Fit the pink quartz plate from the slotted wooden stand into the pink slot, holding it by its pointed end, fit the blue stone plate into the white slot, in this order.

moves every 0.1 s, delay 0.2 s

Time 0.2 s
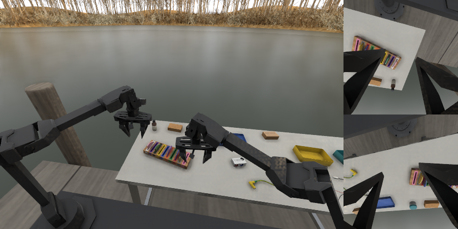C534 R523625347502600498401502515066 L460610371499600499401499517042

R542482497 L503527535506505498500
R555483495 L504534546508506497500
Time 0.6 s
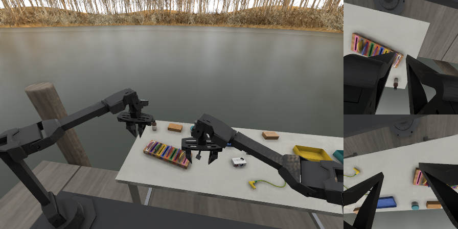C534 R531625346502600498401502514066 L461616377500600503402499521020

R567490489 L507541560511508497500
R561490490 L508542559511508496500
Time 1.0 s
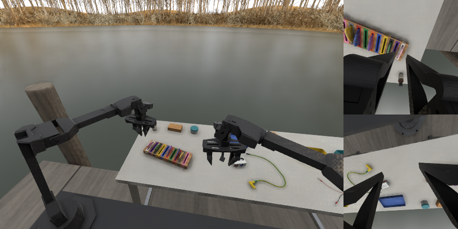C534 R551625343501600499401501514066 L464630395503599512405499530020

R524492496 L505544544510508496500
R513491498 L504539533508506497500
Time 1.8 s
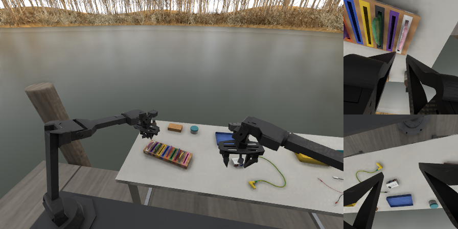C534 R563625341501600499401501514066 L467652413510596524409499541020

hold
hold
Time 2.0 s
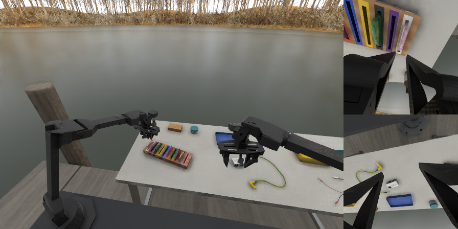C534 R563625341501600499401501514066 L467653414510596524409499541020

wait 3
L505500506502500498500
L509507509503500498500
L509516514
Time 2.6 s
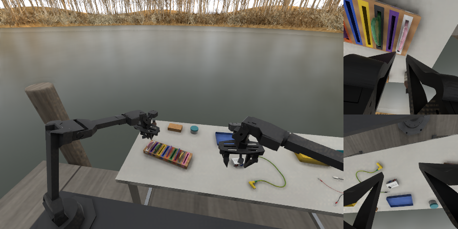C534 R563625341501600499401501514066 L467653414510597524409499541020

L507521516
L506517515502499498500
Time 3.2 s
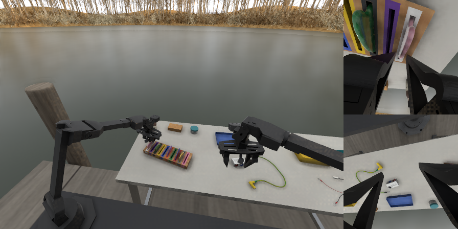C534 R563625341501600499401501514066 L469664416510597524409499541020

hold
L502491507502499498480
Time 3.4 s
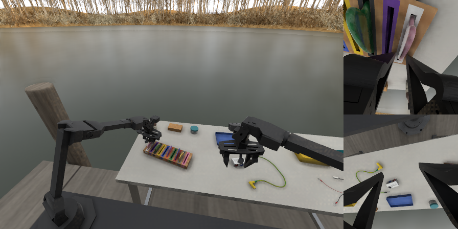C534 R563625341501600499401501514066 L469664417510597524409499541020

hold
hold
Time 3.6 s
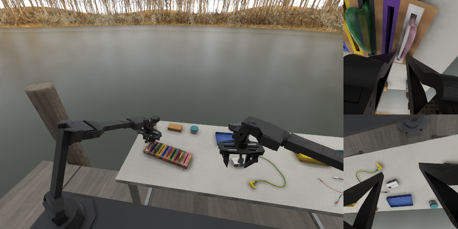C534 R563625341501600499401501514066 L469664417510596524409499541020

L501491507
hold
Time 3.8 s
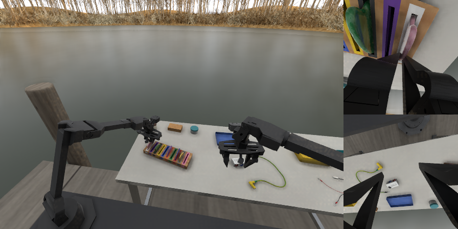C534 R563625341501600499401501514066 L470665417510597524409499541005

hold
L502478507503500498500
L504464507504500497500
L506448505
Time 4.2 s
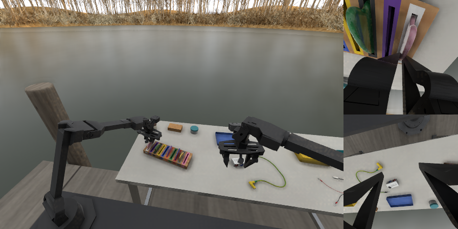C534 R563625341501600499401501514066 L470664417510597524409500541005

L510435502505501496500
L520432497
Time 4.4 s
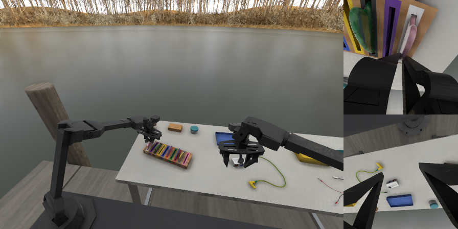C534 R563625341501600499401501514066 L469663417510597523409499541005

L533441490505501496500
L550459481504500497500
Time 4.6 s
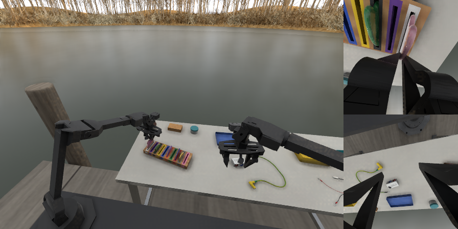C534 R563625341501600499401501514066 L470656417510597523409499540005

L563474474503500498500
L570486470
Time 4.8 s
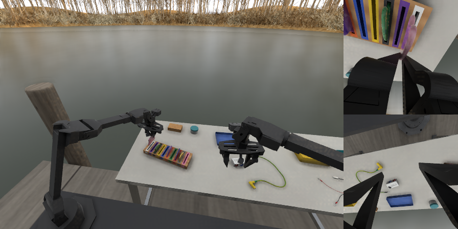C534 R563625341501600499401501514066 L474650415510597524408500540005

L571493468
L571491470
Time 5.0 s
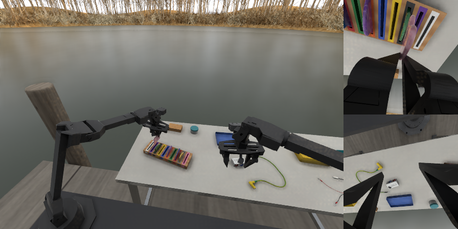C534 R563625341501600499401501514066 L483647411510596525408500539005

L571489471
L570488471
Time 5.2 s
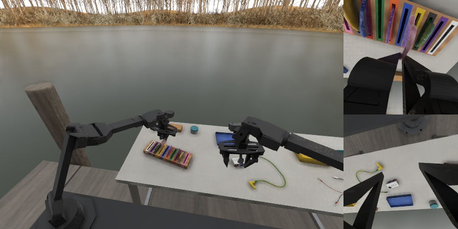C534 R563625341501600499401501514066 L494648405510597524408499540005

L567490472
L558498475
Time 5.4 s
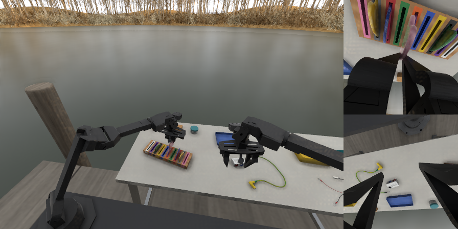C534 R563625341501600499401501514066 L504649401510597524408499540005

L547506480502500497500
L532511489
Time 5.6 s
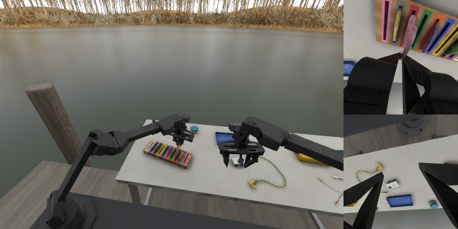C534 R563625341501600499401501514066 L514649396510596524408499540005

L519511496
L508506501502500497500
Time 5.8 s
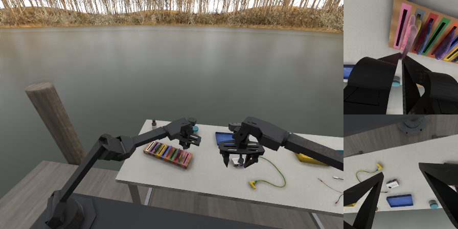C534 R563625341501600499401501514066 L521652392510597524409499541005

L503501502502500497500
L500499501
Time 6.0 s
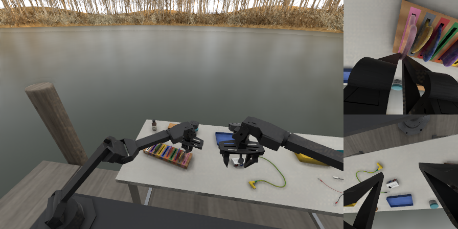C534 R563625341501600499401501514066 L523656391510597524409499541005

hold
hold
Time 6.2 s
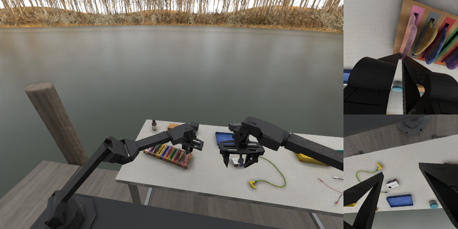C534 R563625341501600499401501514066 L524658391510596524409499541005

hold
hold
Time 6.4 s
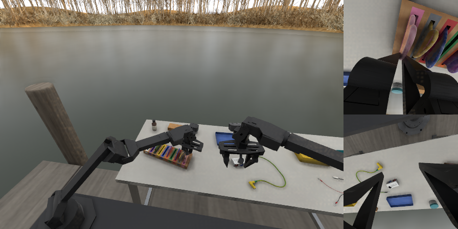C534 R563625341501600499401501514066 L523660391510597524409499541005

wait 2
L501480504502500496500
L500475505503500494500
L499476506503500493500
L499480506503499494500
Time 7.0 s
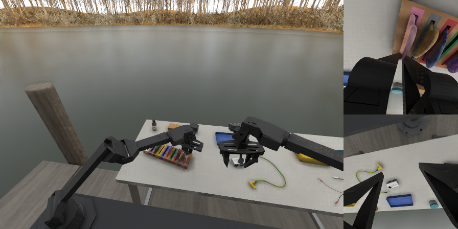C534 R563625341501600499401501514066 L523660391510596524409499541005

L499489506
L498500507502499498500
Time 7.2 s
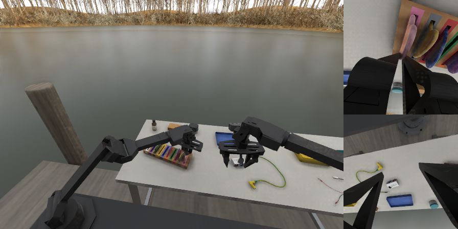C534 R563625341501600499401501514066 L523660391512596525409500542005

L497506507
L496510507
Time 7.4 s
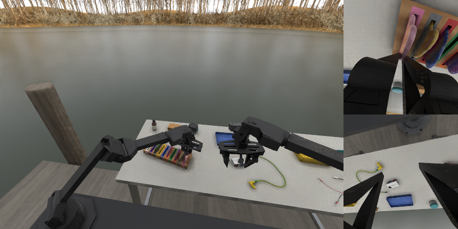C534 R563625341501600499401501514066 L523660391513596525409501542005

L495511506
hold
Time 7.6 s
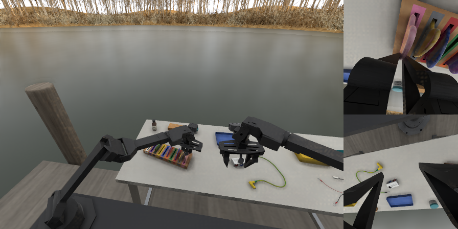C534 R563625341501600499401501514066 L524660392514596526409502542005

L495511505499498501500
hold
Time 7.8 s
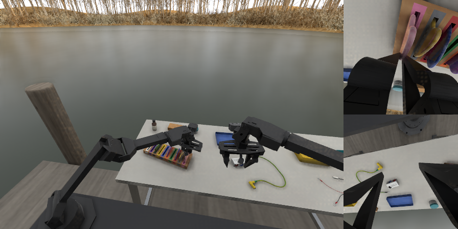C534 R563625341501600499401501514066 L524660392515595527409502542005

L494511505
hold
L494508505499498501500
L494492505501498499500
L494476504503498497500
L495473503503499497500
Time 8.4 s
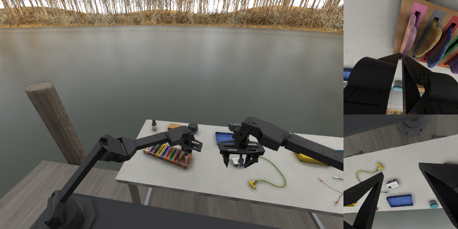C534 R563625341501600499401501514066 L524660392515595527409502542005

L498475501
L502486501502500497500
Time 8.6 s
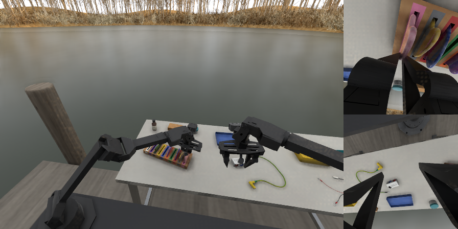C534 R563625341501600499401501514066 L523660392515595527409502542005

L503499502502500498500
L503506502
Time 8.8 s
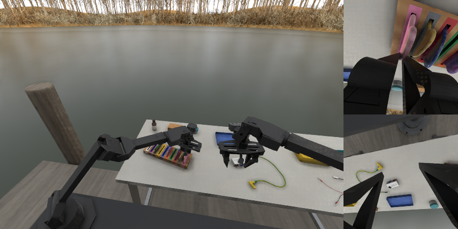C534 R563625341501600499401501514066 L522660392514595528409501542005

L502510501
L502509500
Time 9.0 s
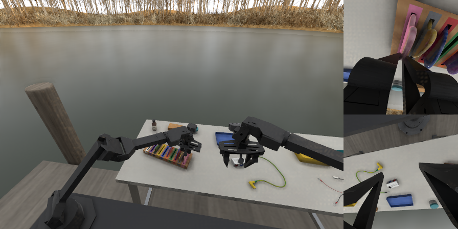C534 R563625341501600499401501514066 L523660392514595528409501542005

L502502500
hold
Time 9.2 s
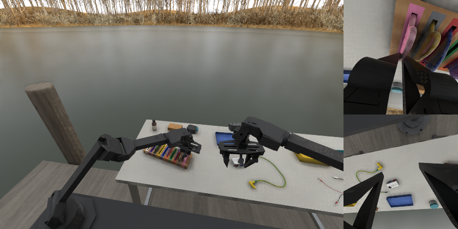C534 R563625341501600499401501514066 L522664392514595528409501542005

hold
L503484502502500497500
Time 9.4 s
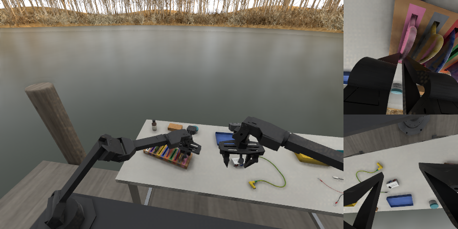C534 R563625341501600499401501514066 L523664392515595528409501542005

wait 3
L503484502502500497510
hold
hold
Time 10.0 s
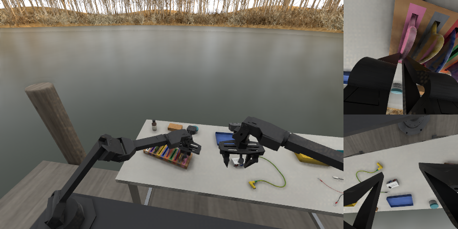C534 R563625341501600499401501514066 L523664392515595529409501542005

hold
hold
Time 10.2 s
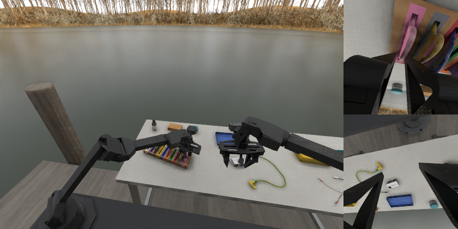C534 R563625341501600499401501514066 L523664392515595529409501542015

hold
L504479500501500497500
L505474499502500496500
L504467497
L503457495
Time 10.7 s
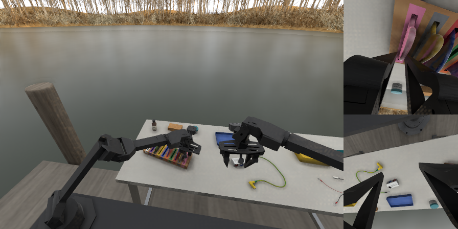C534 R563625341501600499401501514066 L522664392514595528409501542015

L500440491502501495500
L495429490500501496505
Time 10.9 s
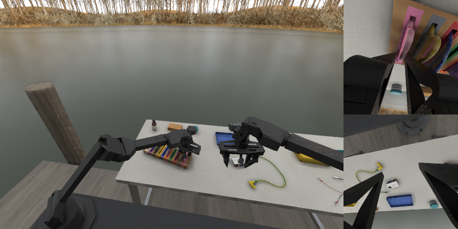C534 R563625341501600499401501514066 L522664392514595528409501542015

L486432498497501498500
L478442510495500499500
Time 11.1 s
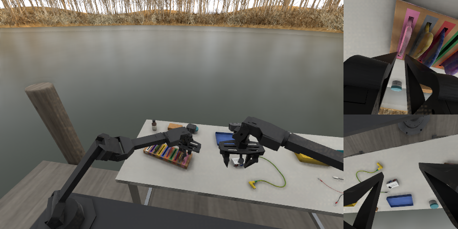C534 R563625341501600499401501514066 L521659390514595528409501542015

L473463522494498501500
L472484531494497502500
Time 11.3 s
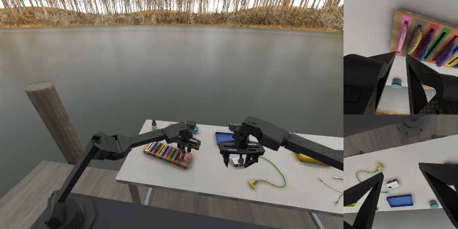C534 R563625341501600499401501514066 L519652388512596524410501543020

L480495527496497501500
L491505518
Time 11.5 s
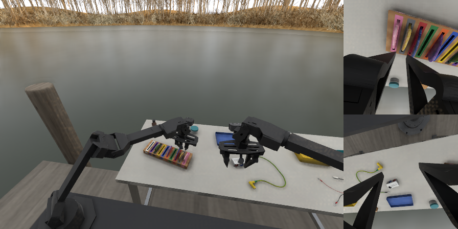C534 R563625341501600499401501514066 L515649391509598520409500542020

L498505508499500500500
L502502503
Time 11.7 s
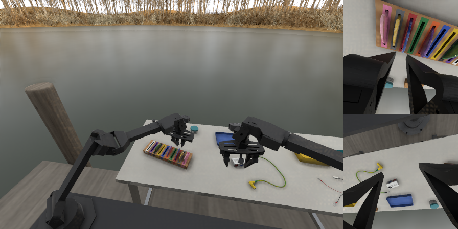C534 R563625341501600499401501514066 L511650396507598517408500540020

L502497502
hold
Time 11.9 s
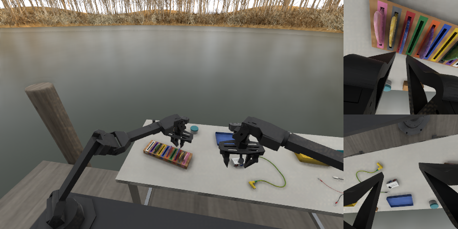C534 R563625341501600499401501514066 L510653396506599516408499540020

L501493502
hold
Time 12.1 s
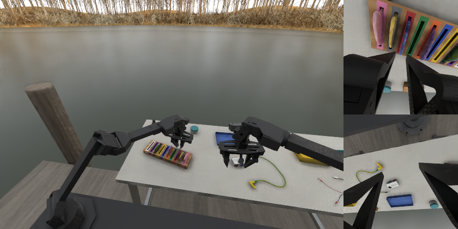C534 R563625341501600499401501514066 L510654397506599516408499540020

hold
hold
hold
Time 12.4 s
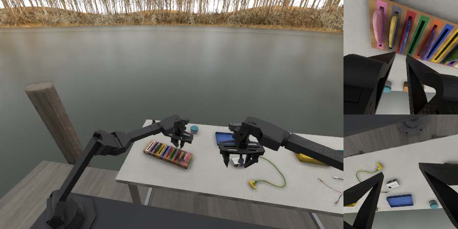C534 R563625341501600499401501514066 L510654397506599516408499540020

hold
L501497503
L501503504
L501509506
L501513507
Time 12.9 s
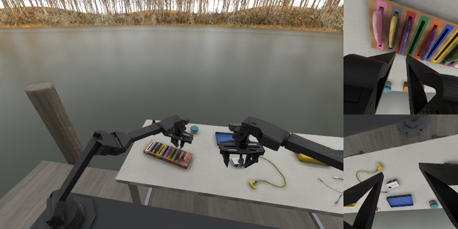C534 R563625341501600499401501514066 L510654397506598516408499540020

L500510507
hold
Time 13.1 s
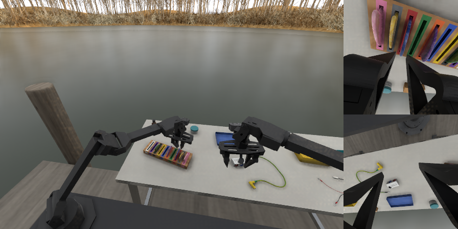C534 R563625341501600499401501514066 L511656397507598516409500541020

L499498504501500499500
hold
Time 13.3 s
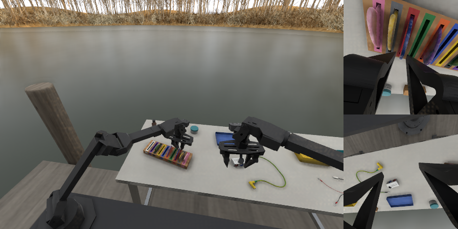C534 R563625341501600499401501514066 L511659397507598516409499541020

hold
L500494503
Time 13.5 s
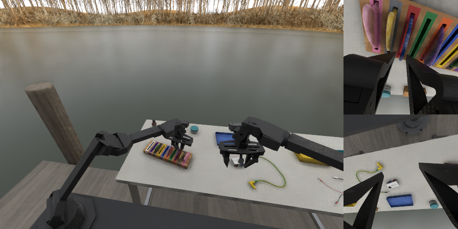C534 R563625341501600499401501514066 L511660398507598516409499540020

L500494503501500499480
hold
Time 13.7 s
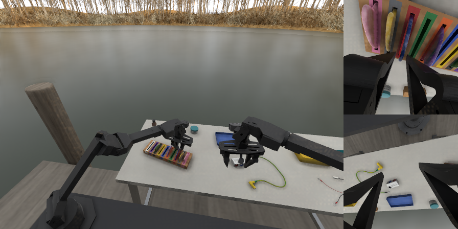C534 R563625341501600499401501514066 L511660398506599516409499540020

hold
hold
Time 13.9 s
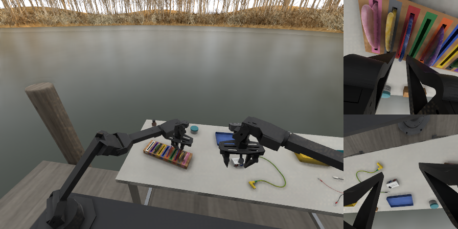C534 R563625341501600499401501514066 L511660398506599516409499540007

hold
hold
L501479504502500497500
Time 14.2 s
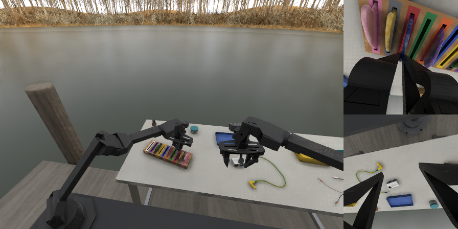C534 R563625341501600499401501514066 L511660398506599516409499540005

L502464505503500496500
L500448505
L497434507
L487432510
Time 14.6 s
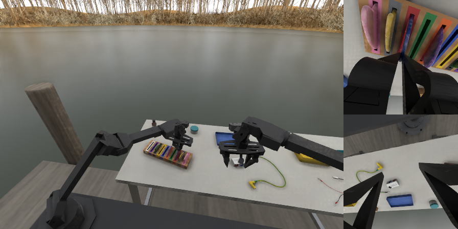C534 R563625341501600499401501514066 L511660397506599515409499540005

L474437515503500496500
L458449523
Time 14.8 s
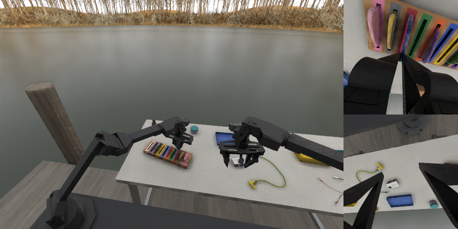C534 R563625341501600499401501514066 L510655397505599515409499541005

L444463529503499496500
L435474533
